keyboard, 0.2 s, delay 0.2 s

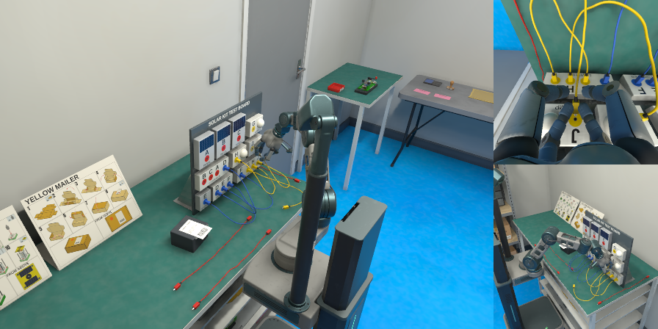R 117 1043 1756, -42 87 27, -90 -35 -26, 28, tips 0 -29 158, 28 0 158, 0 19 159, -18 0 159. Base. Camera 1214, 2 53 85, 100 -4 0

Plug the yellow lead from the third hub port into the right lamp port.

> a9 r2 w5 x15
